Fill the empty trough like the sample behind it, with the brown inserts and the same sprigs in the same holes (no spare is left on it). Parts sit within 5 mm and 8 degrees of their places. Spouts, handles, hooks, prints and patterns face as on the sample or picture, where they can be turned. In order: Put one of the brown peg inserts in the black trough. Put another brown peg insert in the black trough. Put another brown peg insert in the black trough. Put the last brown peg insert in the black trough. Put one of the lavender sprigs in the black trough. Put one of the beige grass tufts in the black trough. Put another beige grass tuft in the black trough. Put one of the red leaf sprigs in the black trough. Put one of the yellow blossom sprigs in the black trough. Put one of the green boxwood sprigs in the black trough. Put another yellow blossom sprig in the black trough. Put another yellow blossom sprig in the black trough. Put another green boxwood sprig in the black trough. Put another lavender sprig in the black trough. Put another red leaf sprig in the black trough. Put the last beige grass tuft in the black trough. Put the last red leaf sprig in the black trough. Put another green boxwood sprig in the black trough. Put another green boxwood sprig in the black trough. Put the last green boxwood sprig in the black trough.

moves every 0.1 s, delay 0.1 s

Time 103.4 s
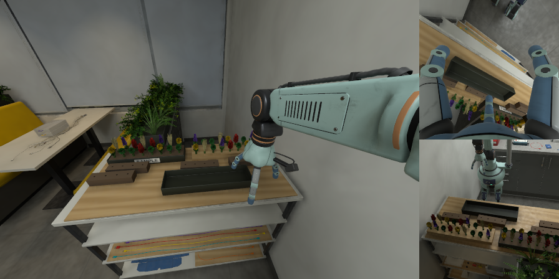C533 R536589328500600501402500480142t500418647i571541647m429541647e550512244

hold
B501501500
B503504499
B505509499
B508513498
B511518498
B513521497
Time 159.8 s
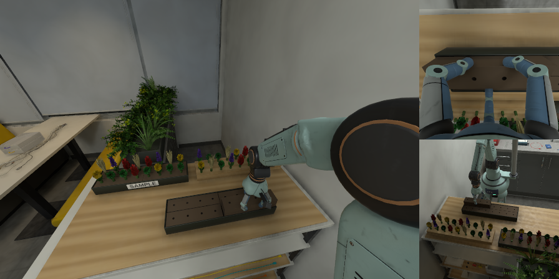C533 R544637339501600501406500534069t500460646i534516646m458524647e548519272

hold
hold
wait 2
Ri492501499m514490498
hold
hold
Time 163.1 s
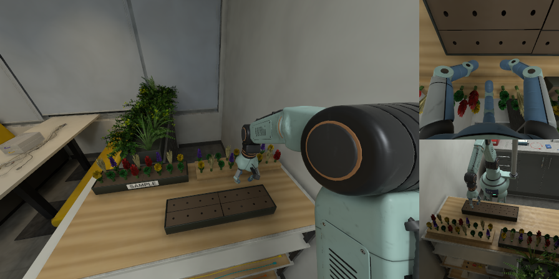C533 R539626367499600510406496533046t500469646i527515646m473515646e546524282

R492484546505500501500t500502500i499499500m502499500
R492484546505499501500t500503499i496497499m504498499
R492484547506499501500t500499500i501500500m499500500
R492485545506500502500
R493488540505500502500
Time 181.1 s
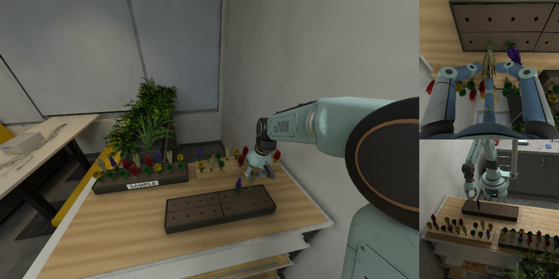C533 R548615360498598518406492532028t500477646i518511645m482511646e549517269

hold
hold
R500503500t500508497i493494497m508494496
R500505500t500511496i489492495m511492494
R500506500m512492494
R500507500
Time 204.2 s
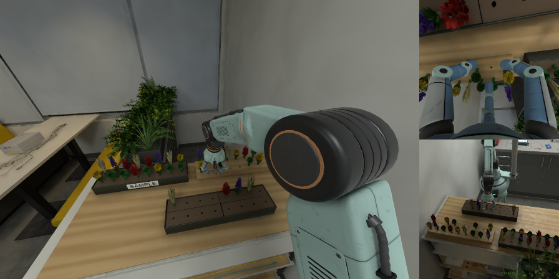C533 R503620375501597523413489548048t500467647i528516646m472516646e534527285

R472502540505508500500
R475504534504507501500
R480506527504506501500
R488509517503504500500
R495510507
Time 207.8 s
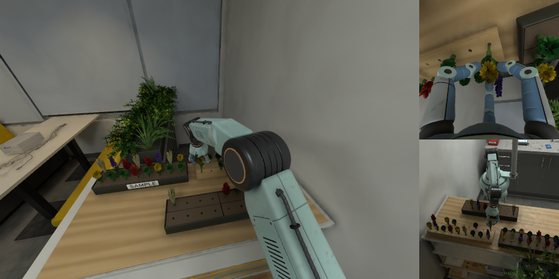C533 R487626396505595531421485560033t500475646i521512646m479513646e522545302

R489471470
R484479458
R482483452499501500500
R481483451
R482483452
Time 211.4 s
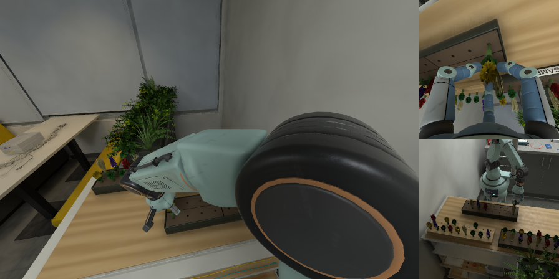C533 R461625327505595530422485561032t500476645i520512645m479512646e522522268

R500510500t500509497i487492494m515493493
R500515500t500509497
R500517500
R500517500m514492494
R500515500
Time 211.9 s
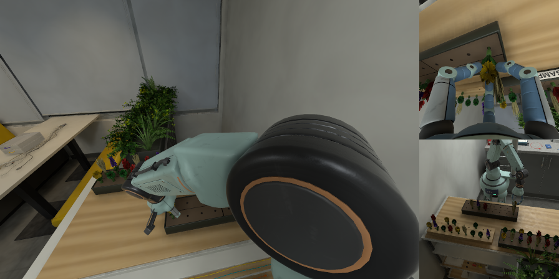C533 R461630327505595530422485561030t500477645i520511645m480512645e520524270

hold
R500504500t500507498i491496496m511494496
Rt500502499i497499499m504498499
Rt500499500i501500500m499501500
Rt500496500i503501500m497502500
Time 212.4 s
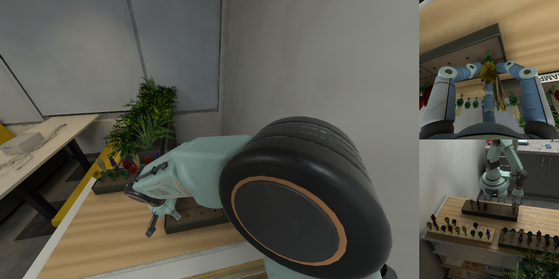C533 R461633327505595530422485561031t500477645i520511645m479512645e518525271

Rt500496500i503501500m497502500
hold
hold
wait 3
R500491500
R501481501t500497500i503502500m497501500
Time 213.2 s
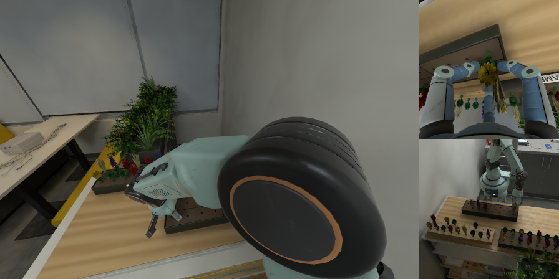C533 R461634327505595530422485561038t500472645i523513645m476514645e518525271

R508473506t500496501i505503501m497502501
R516472513499501500500t500496501m497502501
R527482523499502500500i503502501
R536495530499502500500
R541501533498502500500m499501500
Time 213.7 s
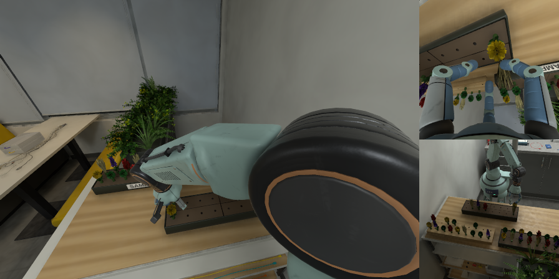C533 R468622333505596529423485562047t500468646i528515646m473516646e525521269

R541502534498502500500
R540501534499502500500t500499500
R540501533499502500500
R540501534499502500500
R541501534499502500500
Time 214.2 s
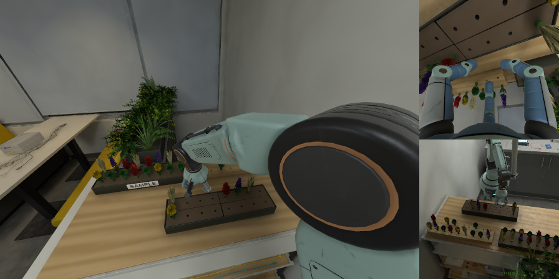C533 R490623351506597525426487566049t500467646i528516646m472517646e532522274

R540501534499502500500
R540501534499502500500
R540501533499502500500
R541501534499502500500
R541501534499502500500
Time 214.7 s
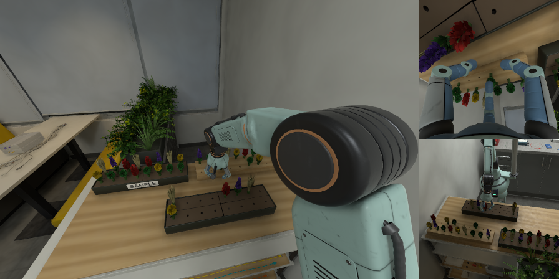C533 R512624370506597522428489569049t500467646i528516646m472517646e537525283

R540501534
R540501534499502500500
R540501534499502500500
R540502533499502500500
R540501533499502500500
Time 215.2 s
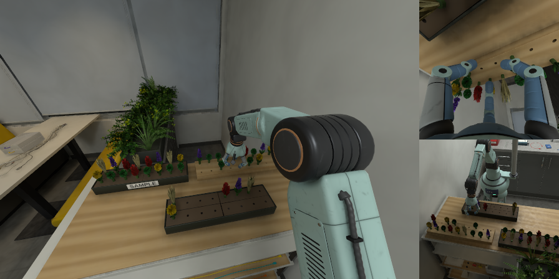C533 R534624389506598519431490571049t500467646i528516646m472517646e543533296

R540501533499502500500
R539502533499502500500
R535503530
R529505525500501500500
R518508515
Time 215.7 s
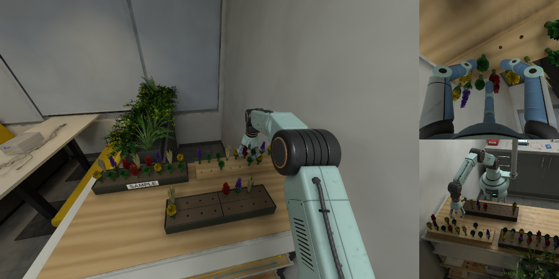C533 R555625407506598516433492574049t500467646i528516646m472517646e551548311

R508511506
R502507501
R500503500500501500500
hold
R500500500
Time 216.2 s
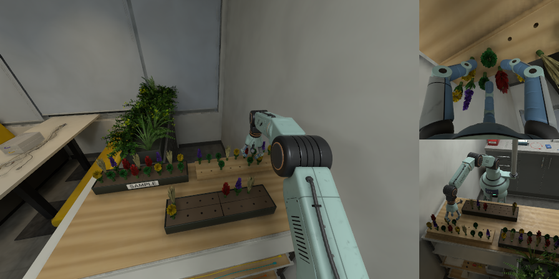C533 R561629411506598516434492574049t500467646i528516646m472517646e553554315

hold
hold
hold
R500506501
R500512501
R501518501
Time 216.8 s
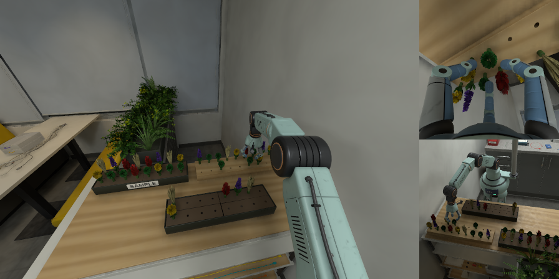C533 R561631411506599516434492575049t500467646i528516646m472517646e553554315

R501520500t500504500i497499500m504497500
R500517500
R500511500t500501500i499500500m501499500
R500505500t500504499i495497499m505497499
Rt500499500i501500500m500500501
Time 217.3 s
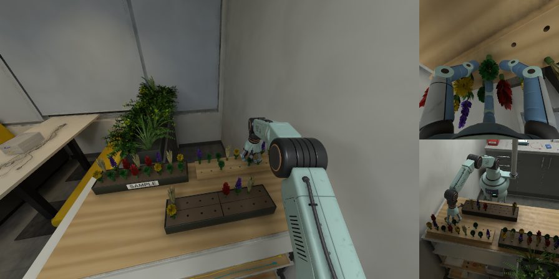C533 R561639411506599516434492575043t500470646i526515646m475515646e553557316

Rt500503499i497498499m504498499
Rt500503501i497499501m503498501
Rm504498500
Rt500499501i501500501m501500500
Rt500502498i497498498m505497497
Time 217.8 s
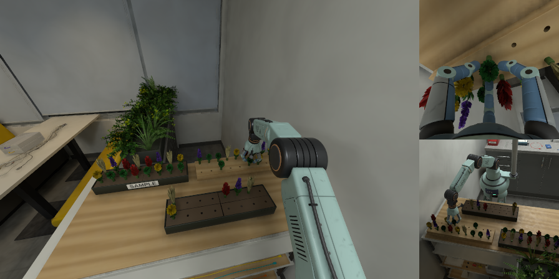C533 R561639411506598516434492575037t500473647i523514647m478513647e553556316

Rt500505497i493495496m508495496
hold
Rt500506498i492496497
hold
hold
R500491500i493496498
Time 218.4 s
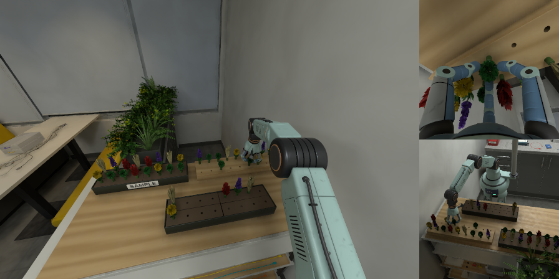C533 R561639411506599516434492575035t500473646i522513646m479512646e553557316

R500482500
R500475500
R500472500
R500463500
R500455498
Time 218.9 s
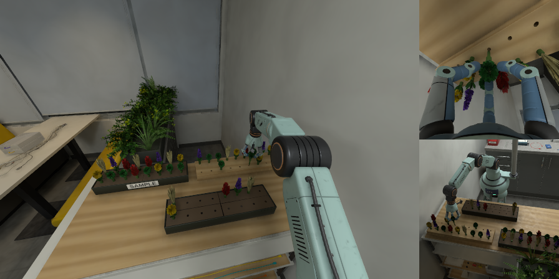C533 R561627411506598516434492575034t500473646i522512646m480512646e553554315

R498454488
R496456476
R494466462
R493478452
R492484448
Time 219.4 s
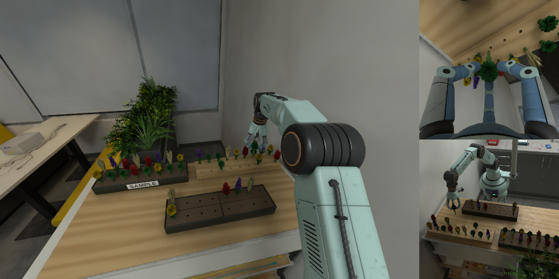C533 R559605399506598517434491575034t500474646i522512646m480511645e552540304

R492485447
R492486447499501500500
R492486447
R491486447
R492488447
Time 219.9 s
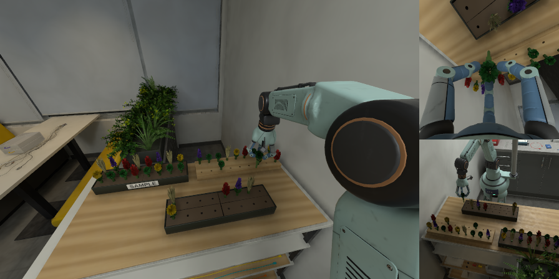C533 R555597370506598517434491575034t500474646i522512646m480511645e550520276

R492500449
R493515454
R495533470i494495497m505497499
R498546485
R499549495
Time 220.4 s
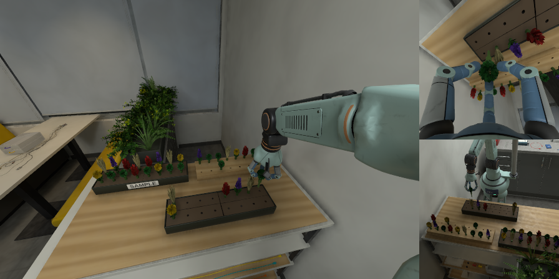C533 R551605347506598517434491575033t500474646i522512646m480511646e549513255

R500542499
R500531500
R500519500
R500509500t500504499i495497498m504497499
Rt500503499i496497498m502498499
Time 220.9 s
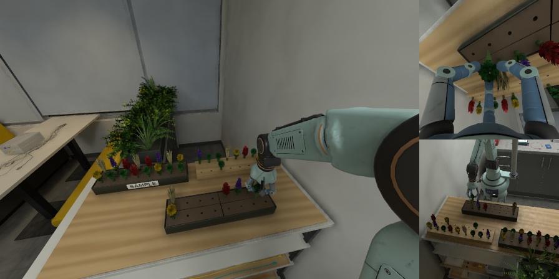C533 R551623346506599516434492575033t500474646i522512646m480511646e549515262

R500500500
hold
Rt500504499
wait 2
R497501495
R495502491
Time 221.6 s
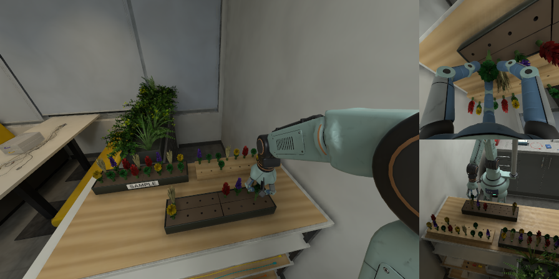C533 R551623346506598516435492575034t500473646i522512646m479511646e549515262

R497504494
R499507499
R501509503
R501509504
R500508502
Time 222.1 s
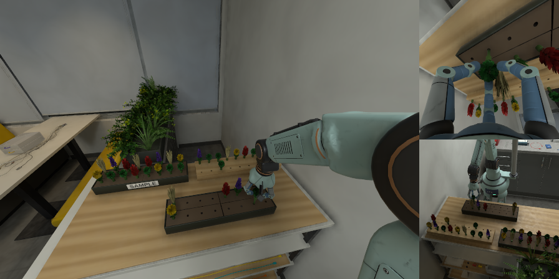C533 R550626344506599516435492575034t500473646i522512646m479511646e549515262

R500507500
R500505499
Rt500504499m505497498
Rt500505499i496497499m506497498
Rt500506498i495497498m507496497
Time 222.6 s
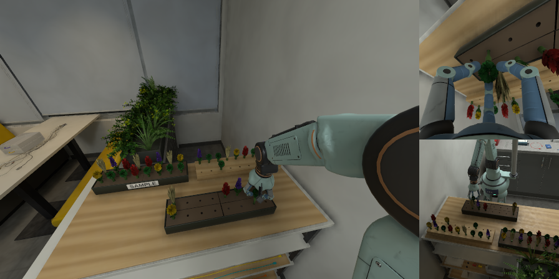C533 R550629345506598516435492575034t500474646i521511645m479511646e549516264

Rt500505498
hold
Rt500506498i493496498m508495497
R500505500t500510496i488493495m513492494
R500509500t500511496i487493495m514491494
R500514500
R500517500
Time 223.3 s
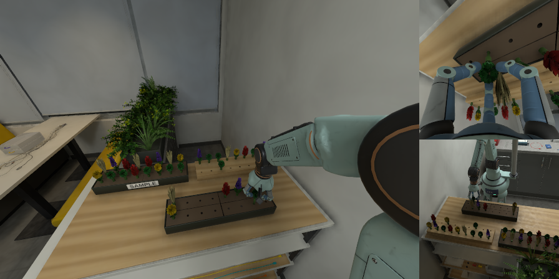C533 R550631345506598516435492575031t500475645i520511645m480511646e549516265

R501517500m513492493
R501514500
R500509500
Rt500508497i491495496m510494495
Rt500503499i497498499m503498499
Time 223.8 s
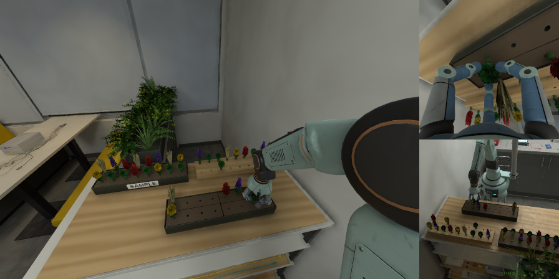C533 R550636345506598516435492575030t500476645i520511644m481510645e548518269

Rt500499500i501501500m499501500
Rt500497500i503502500m497502500
Rt500496500i503502500
hold
hold
Rt500500501i502501501m497502501
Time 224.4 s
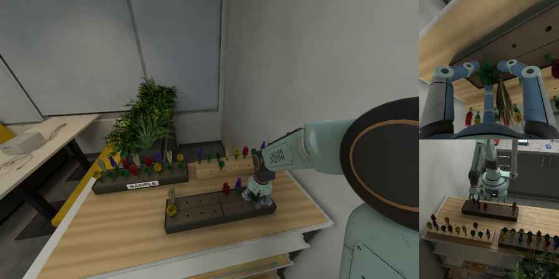C533 R550637345506599516435492575037t500472645i523512645m478512645e548518269

Rt500500501m497502501
Rt500499501i502502501
Rm498502500
R500498500t500498500i502502501
R500490500m499501500
R500480500t500499500
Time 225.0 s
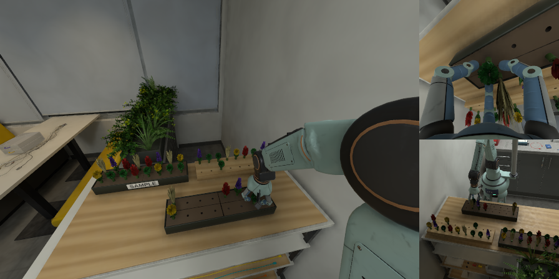C533 R550637345506598516434492575043t500470646i526514646m474515646e548518269

R501467502
R502456505t500498500i502501500m498501500
R505454514
R509459524499498500500
R514472537499497500500
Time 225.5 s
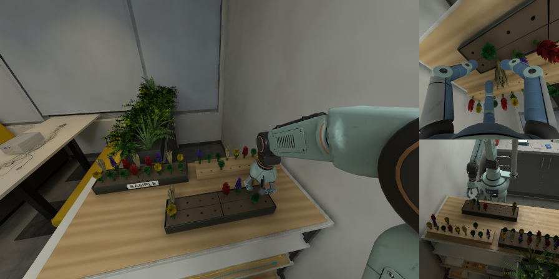C533 R551618348506598516434492575048t500468646i528516646m473516646e549515261

R517487546500496500500
R518500550501496500500
R519508550501496500500
R519511549501496500500
R518511550501496500500
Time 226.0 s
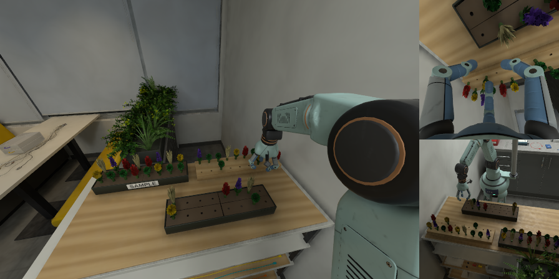C533 R560612371505599516429492570049t500467646i528516646m472516646e551522279

R519512550501497499500
R519512549501497499500
R519512549501496500500
R518512549501496500500
R516513544501496500500
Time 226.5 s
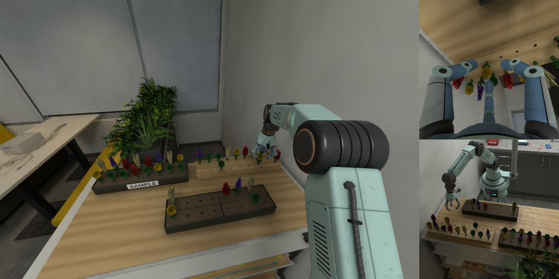C533 R570617398504599516425492565049t500467646i528516646m472516646e557540303

R513513536
R508513522502499500500
R503512510
R501506503
hold
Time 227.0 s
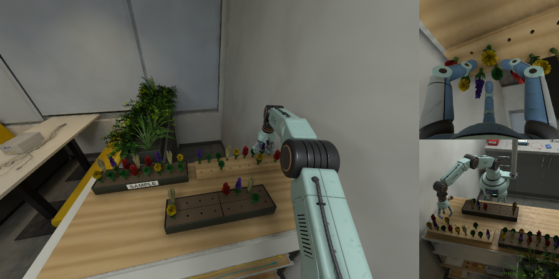C533 R576624414503598517422491562049t500467646i528516646m472516646e561558317

R500500500
hold
hold
R500507500
R500514500
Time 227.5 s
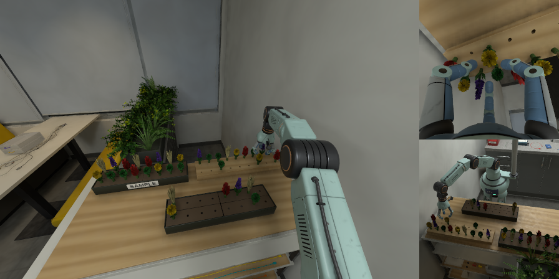C533 R576625414503598518422491562049t500467646i528516646m472516646e561558317

R499520500
R499521500t500504500i496498500m503498500
R500517500t500502499i496498499m503498499
R500511500t500503500i497498500m503498500
R500506500t500502500i497499500m503498500
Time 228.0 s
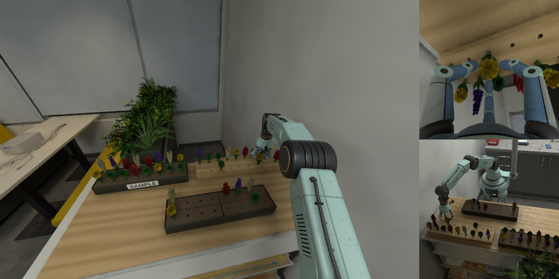C533 R575634414503598518422491562044t500470646i526515646m474515646e561560318

Rt500502501i500500501m501500501
Rt500502500i496498499m503498499
Rt500503500i497498500m503498500
Rt500504500i496498500m504498500
Rt500499500i501500500m499501500
